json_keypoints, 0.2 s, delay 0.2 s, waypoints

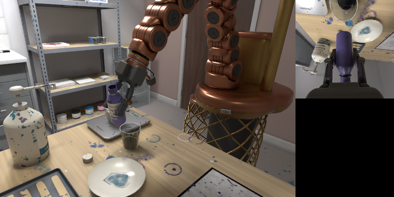R 700 20 169, 52 -8 -85, -6 99 -13, 42. Camera 981 467 400, -63 -69 -36, -74 67 1
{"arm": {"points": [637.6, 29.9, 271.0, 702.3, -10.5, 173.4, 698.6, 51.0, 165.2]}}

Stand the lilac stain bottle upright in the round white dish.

{"arm": {"points": [667.3, 87.6, 217.8, 748.7, 57.6, 130.1, 748.1, 114.3, 128.5]}}
